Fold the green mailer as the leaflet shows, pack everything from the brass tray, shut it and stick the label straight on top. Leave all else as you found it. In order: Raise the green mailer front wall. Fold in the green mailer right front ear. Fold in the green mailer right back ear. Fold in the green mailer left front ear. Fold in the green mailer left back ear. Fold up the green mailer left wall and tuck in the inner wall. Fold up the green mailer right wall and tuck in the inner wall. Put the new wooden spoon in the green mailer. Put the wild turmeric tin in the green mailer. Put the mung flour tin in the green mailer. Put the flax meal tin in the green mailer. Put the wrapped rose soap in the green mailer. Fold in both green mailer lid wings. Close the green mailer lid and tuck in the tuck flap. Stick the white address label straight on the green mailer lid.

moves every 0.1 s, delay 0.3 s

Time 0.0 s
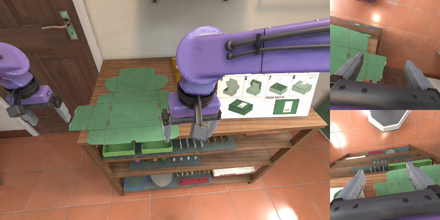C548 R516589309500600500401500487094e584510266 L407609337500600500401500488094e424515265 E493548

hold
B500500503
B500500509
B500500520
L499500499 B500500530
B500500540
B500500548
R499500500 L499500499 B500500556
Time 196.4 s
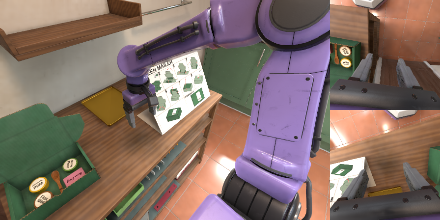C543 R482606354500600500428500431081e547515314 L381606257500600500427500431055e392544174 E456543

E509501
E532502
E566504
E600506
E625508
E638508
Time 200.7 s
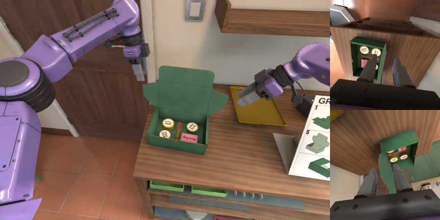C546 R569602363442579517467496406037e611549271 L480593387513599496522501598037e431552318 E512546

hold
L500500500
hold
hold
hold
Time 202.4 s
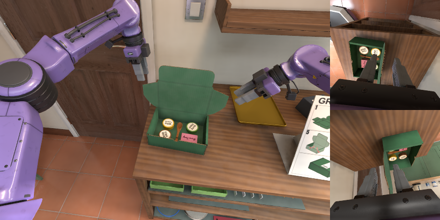C546 R569604366437577514477499403037e612560275 L481594388514599496523500597037e431552318 E512546

Re501524503
Re500525503
Re499521503
hold
hold
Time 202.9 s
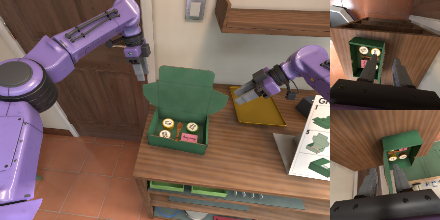C546 R569603366437577514477499403037e614570276 L481594388514599496523500597037e431552318 E512546

hold
hold
hold
Le499508504
Le498514505
Le497517505
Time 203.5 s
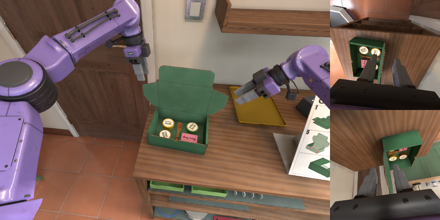C546 R569603366437577514477499403037e614576277 L481594388514599496523500597037e431552318 E512546

Le499516505
Le500514504
hold
hold
hold
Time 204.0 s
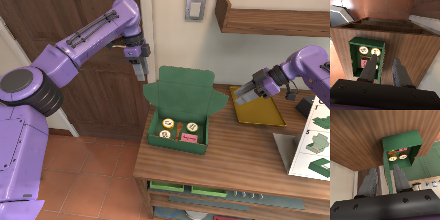C546 R569604366437577514477499403037e614576276 L481594388514599496523500597037e431558320 E512546

R499500500
R496502502501499500500 L498503499
R492506504502499500500 L496507499501499500500
R488511505 L497514499
R486515505 L500519500
R485517504 L503523500
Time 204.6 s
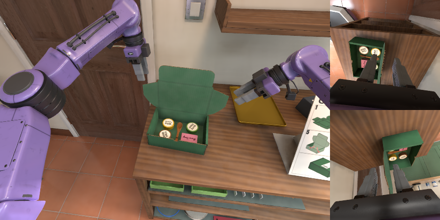C546 R569604367437577514477499403037e613576277 L481594388514599496523500597037e430560320 E512546

R486518504 L504523499e496513502
R487517503 L503521499
R489514502 L502517499
R493508501 L501510500
hold
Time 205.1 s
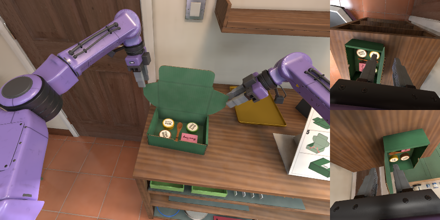C546 R563610369437576515478501403037e611578278 L481602388514599497522500597037e427563321 E512546

hold
hold
hold
hold
hold
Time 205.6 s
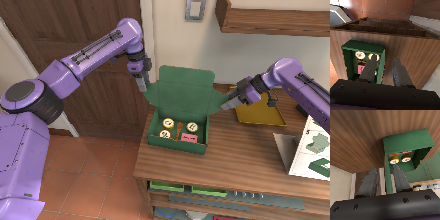C546 R560614370437576515478501403037e610580279 L481607388514599497522500598037e426566321 E512546

L500500499
hold
hold
hold
R500500500500500499462 L500499500500500500462
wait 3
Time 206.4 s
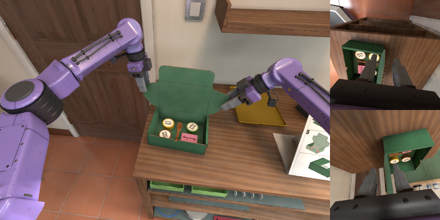C546 R560614370437576515478501403037e611580279 L481607387514599497522499598037e426566321 E512546

hold
hold
R498500496500508501500 L500500496501492500500
R497500492500516501500e520502481 L499500492501484500500
R495500489500522500500e524501476 L499500489500478500500
R495500489500523500500 L500500489500477500500
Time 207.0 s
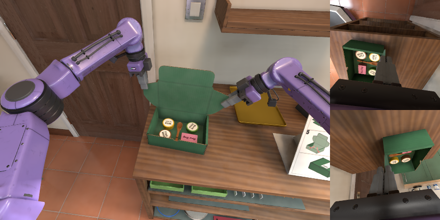C546 R560614370438577515478501403006e610579279 L481607387514599497522500597002e426566321 E512546

R494500490500523500500 L501500489499477500500
R493500491500522501500 L502500489499477500500e488498495
R492500491500522501500 L503500489499476500500
R492500492500522500500 L503500489499477500500
R491500492500523500500e506491491 L504500489500477500500
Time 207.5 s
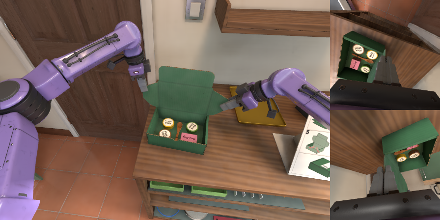C546 R559614366445577534448501414006e620579269 L481607383514599502492499600002e419564319 E512546

R491500493500523500500e503491495 L505500490500477500500
R490500494500523500500e499492501 L506500490499477500500
R490500495500522500500 L506500491499477500500
R489500496500522500500 L507500491499477500500
R489500496500523500500 L507500492500477500500
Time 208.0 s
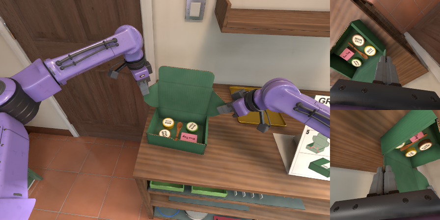C546 R555614362461576551421500439006e624575264 L482607378513599508456499590002e415562317 E512546

R489500497500523500500 L508500492499478500500e503494499
R489500498500523500500 L508500493499478499500e504495500
R489500498500523499500 L509500494500478499500e505494500
R489501499500523499500 L509500494500477500500e507491500
R489500500500523499500 L510500495500477500500e509491500
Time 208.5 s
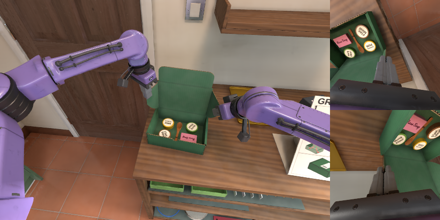C546 R551615359481576562404500471006e621570267 L485607374509599511426499568002e415558315 E512546

R489500501500523500500 L510500496499477500500
R489500502500523500500 L510500497499478499500
R489501502501522500500 L509501497501479499500
R492504498507515498500e481494514 L505504493506486498500
R495508494513507496500e494503506 L500508488513493497500
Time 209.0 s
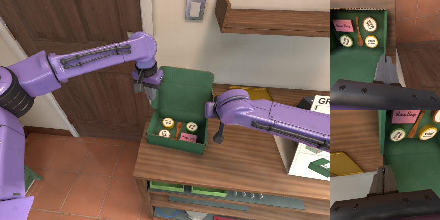C546 R546614359504576565400500507006e612565276 L489607372505599514407499536002e418554315 E512546

R497511490517502495500 L497511484517499496500
R498512490518500496500 L497512483517500496500e471506489
R498513491518500496500 L497513485517500496500e475510491
R499514492518500496500 L497514486517500496500e478509491
R499515492518500495500 L498515487517501496500e481509492
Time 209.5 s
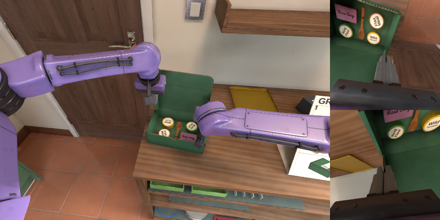C546 R542616357520566572404499527006e606563282 L491610368505596529401500517002e414551313 E512546

R499515493518500495500 L498516487517501496500e486510494
R498516494518500495500 L498516489517500496500
R499516495517500496500 L498516490516500497500
R499512496512500497500 L499511493511500498500
hold
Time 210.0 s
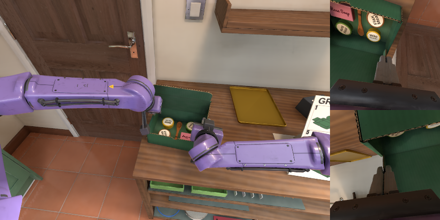C546 R542622353523541588404497527006e604570284 L490616362512582556402502518002e404555309 E512546

hold
hold
L501500500498501500540
L501500500498501500540
L500499499499500500540
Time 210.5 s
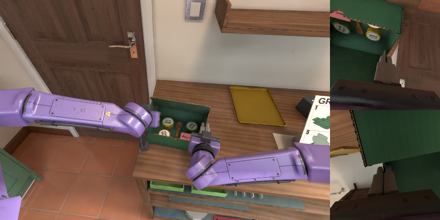C546 R541626351524524594403496526006e602576286 L489620359515571569402503518002e401559308 E512546

L499499499500500500527
hold
hold
L500499500
L499495495
